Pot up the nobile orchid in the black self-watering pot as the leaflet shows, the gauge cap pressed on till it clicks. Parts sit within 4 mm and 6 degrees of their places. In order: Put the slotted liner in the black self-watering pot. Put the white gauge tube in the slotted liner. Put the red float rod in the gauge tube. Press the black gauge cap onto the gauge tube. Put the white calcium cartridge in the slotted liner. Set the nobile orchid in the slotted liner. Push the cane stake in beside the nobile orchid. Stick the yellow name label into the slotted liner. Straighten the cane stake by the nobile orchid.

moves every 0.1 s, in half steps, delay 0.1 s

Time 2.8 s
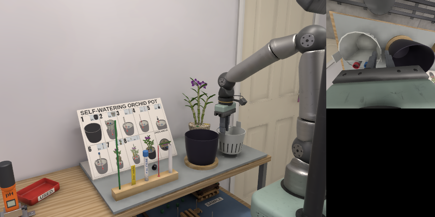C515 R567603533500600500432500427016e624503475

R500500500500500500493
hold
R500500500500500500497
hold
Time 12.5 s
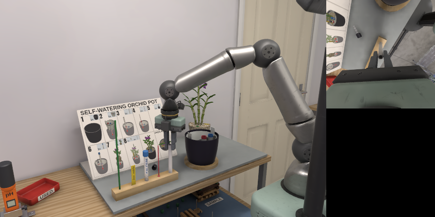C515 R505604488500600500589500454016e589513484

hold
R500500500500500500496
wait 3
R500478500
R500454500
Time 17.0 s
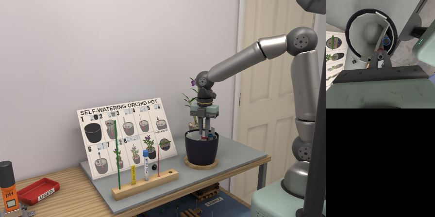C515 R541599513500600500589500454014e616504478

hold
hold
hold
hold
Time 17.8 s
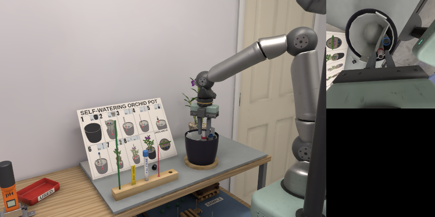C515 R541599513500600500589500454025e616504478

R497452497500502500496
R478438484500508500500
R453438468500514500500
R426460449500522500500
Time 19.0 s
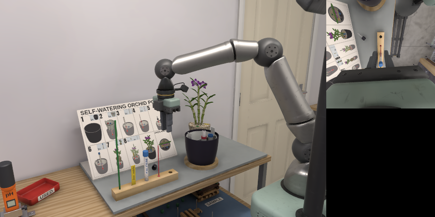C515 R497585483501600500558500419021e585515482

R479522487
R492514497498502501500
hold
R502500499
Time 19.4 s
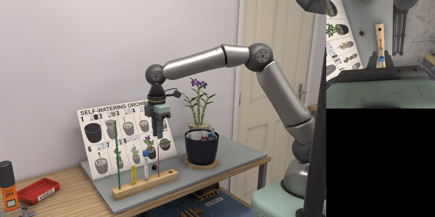C515 R493589480500600500554500416021e582516482

hold
hold
hold
R500514500
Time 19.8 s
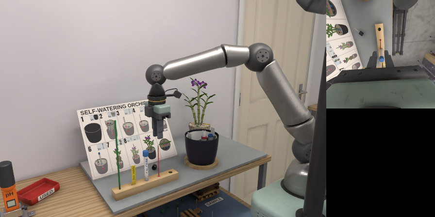C515 R493589480500600500554500416021e582516482

R500528500
R500538500
R502540499501500502500
R500532500
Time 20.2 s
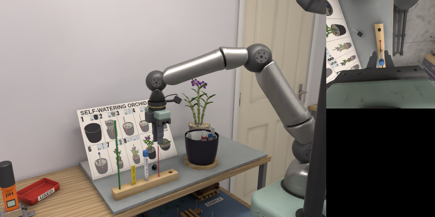C515 R493596480500600500554500416021e581517482

R500522500
hold
R500502500
R500500500500500500495
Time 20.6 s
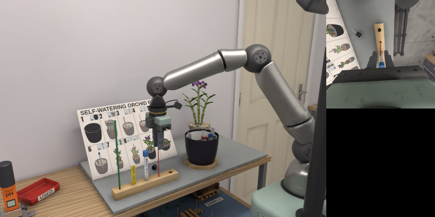C515 R493599480499600500554500416021e581517483

R500500500
R500500500500500500495
hold
R500500500500500500496
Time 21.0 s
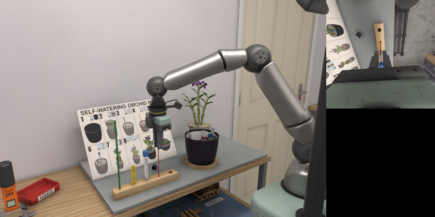C515 R493599480500600500554500416012e581517483

hold
R500500500500500500497
hold
hold
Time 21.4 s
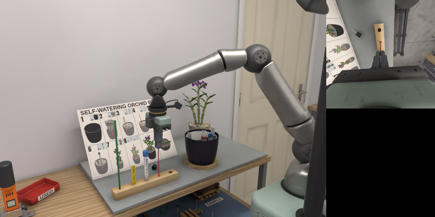C515 R493599480500600500554500416002e581517483

hold
R500500500500500500497
R500488500
R500470500
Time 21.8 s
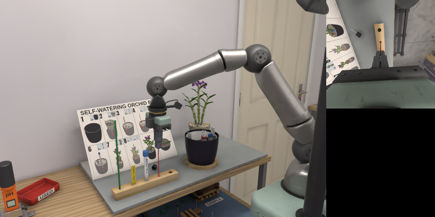C515 R493598480500600500554500416001e581517482

R500446500500500500504
R500418500
R503400501
R509394505
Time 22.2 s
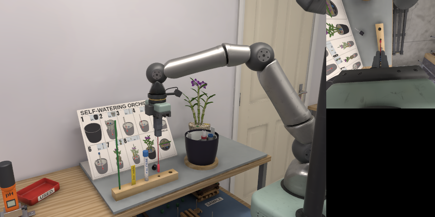C515 R493581480499600500554500416002e584515481

R518394512
R532400523
R550414535
R566432548
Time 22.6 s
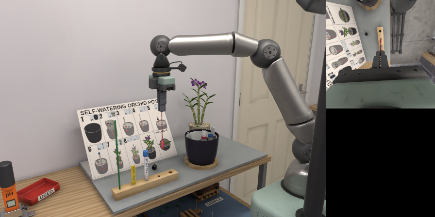C515 R500559485499600500554500416002e591512481

R578452555
R587472560
R590488561
R588496562
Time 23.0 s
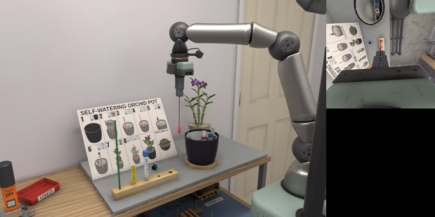C515 R519552498499600500554500416002e607506479

R581500556
R568502547
R551502537
R533502525
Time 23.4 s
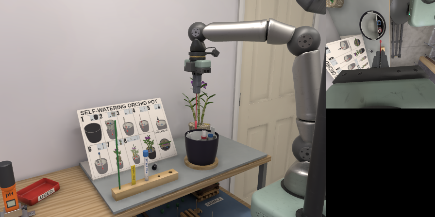C515 R534552509499600500554500416002e618503475

R518500512
R506500504
hold
hold
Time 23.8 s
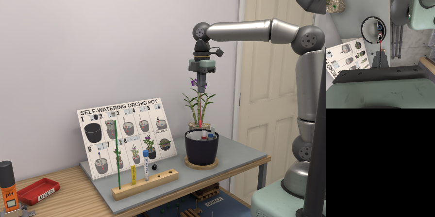C515 R537553510500600500554500416002e619503474

hold
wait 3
R512506508
R524514516500502500500
R523518514
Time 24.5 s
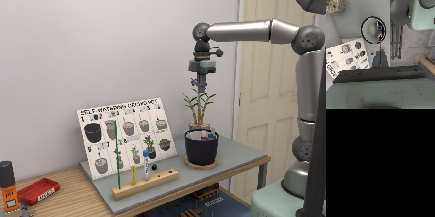C515 R539554512500600500554500416002e621503473

R515520509
R506518504
R503514501
R500510500
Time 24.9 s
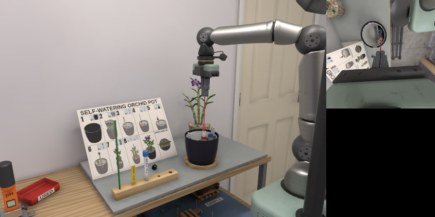C515 R541558513500600500553500415002e622503473

hold
hold
hold
R500520500
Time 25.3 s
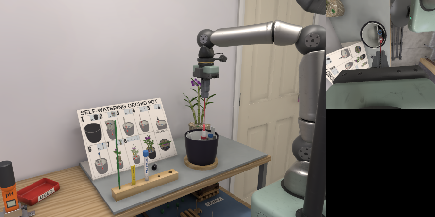C515 R541559513500600500553500415002e622503473

R500544500
R500564500
R500578500
R500584500
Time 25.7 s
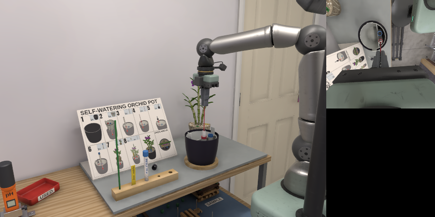C515 R541572513500600500553500415002e622503473

R500584500
R500578500
R500570500
R500550500
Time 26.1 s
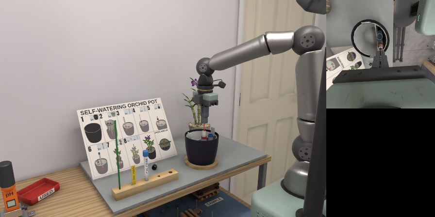C515 R541590513500600500553500415002e619503475

R502530499
R502514499
R500504500
hold
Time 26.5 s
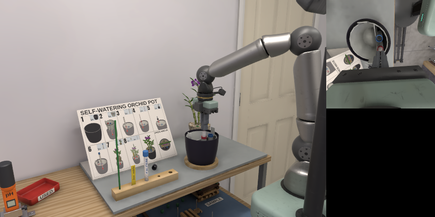C515 R541594513500600500553500415002e618503476

hold
R500500500500500500513
hold
hold
hold
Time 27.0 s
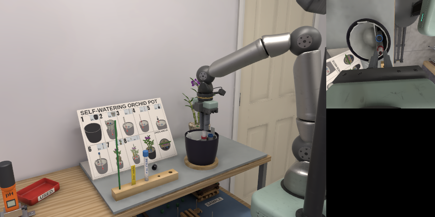C515 R541594513500600500553500415015e618503476

hold
hold
hold
R500478500
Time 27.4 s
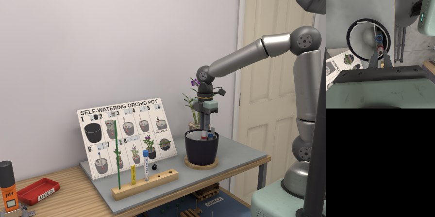C515 R541594513500600500553500415015e618503476

R494454501500498500516
R467446499495484504500
R434452498491470508500
R406482499488458512500
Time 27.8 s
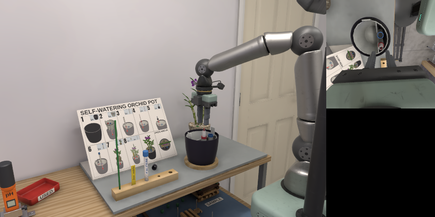C515 R536584513497600497560499420031e616504478

R390516498484448513500
R388546498483448512500
R396566497483452512500
R406580495485456511500
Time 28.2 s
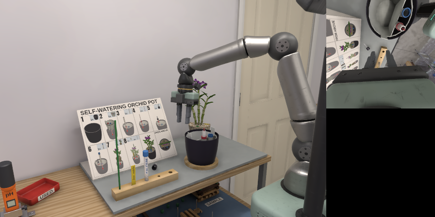C515 R513589513493598484585498448031e597511492

R416588497487460510500
R425596498488464507500e420564552
R435598496490470507500
R447590494491476504500
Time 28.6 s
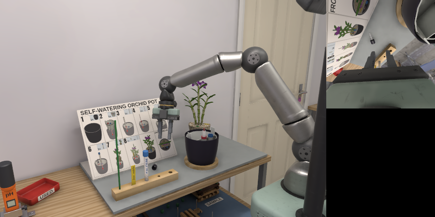C515 R495609512494596471597499476031e579526505

R463576494493482503500
R478556494496490502500
R491536493498496501500
R498516496
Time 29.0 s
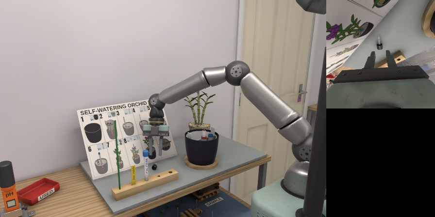C515 R488624511496594466599499487031e571535509

R500504500
R500500500
hold
hold
R499514494
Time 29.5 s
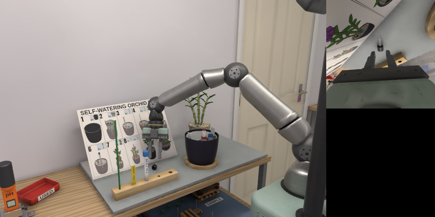C515 R488625510496594466599500487031e571535509

R497530488501502502500
R498538486
R498540486500502500500
R497534488
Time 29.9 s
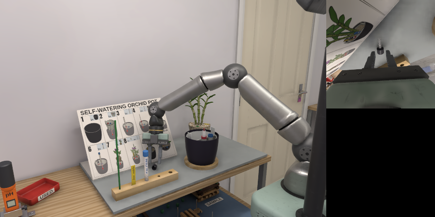C515 R487633507495594466599500486031e569537510

R499522492
R501510497
hold
hold
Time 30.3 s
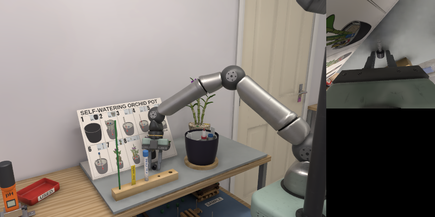C515 R487636506495594466599500486031e568538510

R500500500500500500469
hold
hold
hold
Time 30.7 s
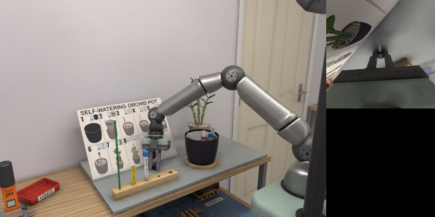C515 R487636506495594466599500486020e568538510

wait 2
R500480500
R502456499
R507430501504500500500
R514410503512502497500
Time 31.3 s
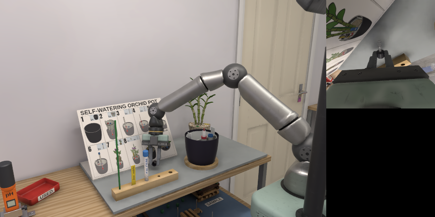C515 R488627507495594468599501486020e571534508

R533404505530504494500
R552408508546504491500
R566422511559504490500
R572440515564506487500
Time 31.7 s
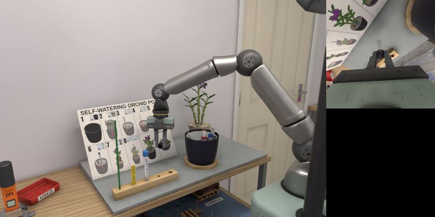C515 R498607508499600499598500483020e582518492

R574450514566506487500
R575454511565506485500
R575454511565506485500
R573454512566508482500
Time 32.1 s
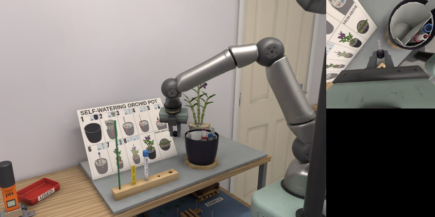C515 R515596511510588546598500478020e592510477

R573454512566508482500
R572452510566506482500
R571454508564506481500
R567460508562506482500
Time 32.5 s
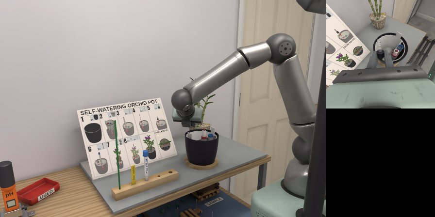C515 R531586513523554581596500473020e596509470

R560472507554506483500
R548486505542504486500
R529504503527504493500
R515516500515502495500
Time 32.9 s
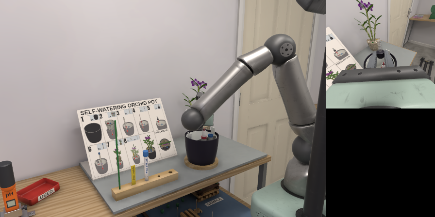C515 R541582514529523593595501470020e592510467

R504512500
hold
hold
R500502500
hold
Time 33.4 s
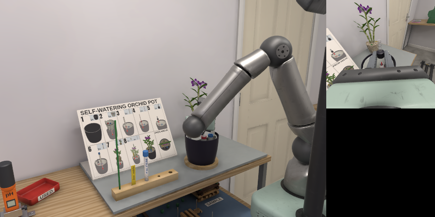C515 R542584515529520593595500470020e591511467

hold
hold
R500514500
R500528500
R500534500
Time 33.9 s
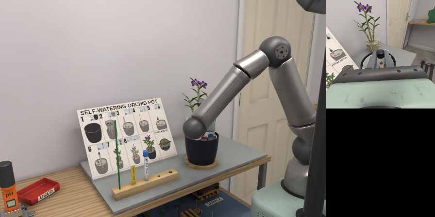C515 R542587515529520593595500470020e589512467

R500534500
R500528500
R500520500
R500514500
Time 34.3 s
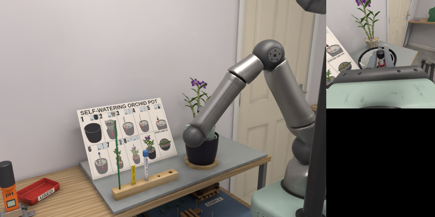C515 R542593515529520593595500470020e584514467

R500510500
hold
hold
hold
R500510500
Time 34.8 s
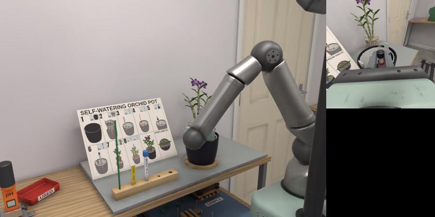C515 R542594515529520593595500470020e584514467

R500520500497500499500
R499520503496500500500
R501516502494500502500e496502495
R501518502e498502494
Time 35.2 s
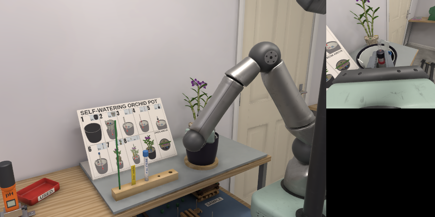C515 R542597515529521593595500470020e582515467

hold
hold
hold
R499502503497500499500
R498488501499500498500
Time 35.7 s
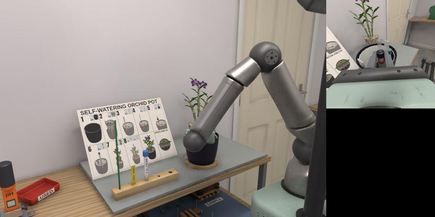C515 R542597514529521593595500470020e582515466

R498478501
R500474500502500499500
R500484500
hold
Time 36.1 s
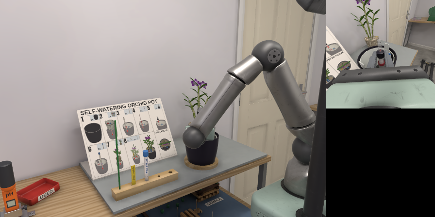C515 R542593515530520593595499470020e585514466

hold
R500500500
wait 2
R500510500
R500520500
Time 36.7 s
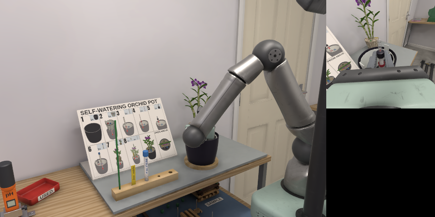C515 R542593515530520593595500470020e584514466

R500520500
R500514500
R500508500
hold
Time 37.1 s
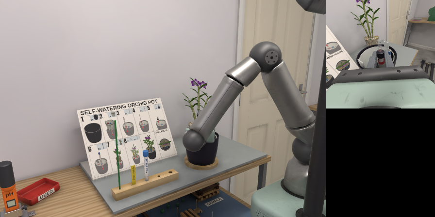C515 R542596515530520593595499470020e582515466

hold
R500500500500500500511
hold
hold
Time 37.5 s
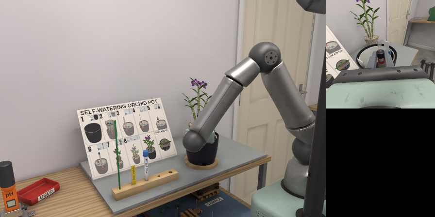C515 R542597515530520593595499470031e582515466

hold
hold
hold
R493496479
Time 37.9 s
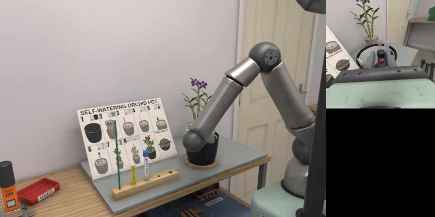C515 R542597515530520593595499470031e582515466

R490488456496502502500
R501472443483510507500
R520454446471518515500
R540446465458526525500
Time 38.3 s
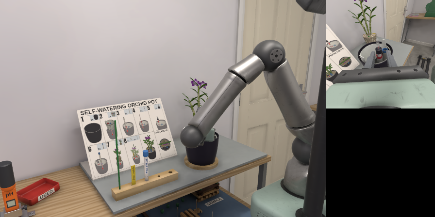C515 R543590503535533588593501463031e589512465

R552446489451532532500
R552452508448534536500
R542460517448534540500
R533470525450534541500
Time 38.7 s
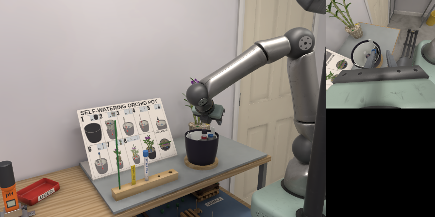C515 R553580504538572557580506440031e614503469

R528478534453534542500
R518486542454532544500
R510492548456532545500
R503498547465528539500
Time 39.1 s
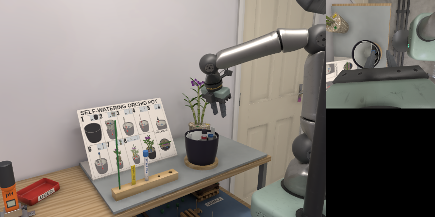C515 R558576513519596519560504420031e629502470

R500502541474522531500
R499504533480518524500
R498504525486512517500
R497502514493506509500
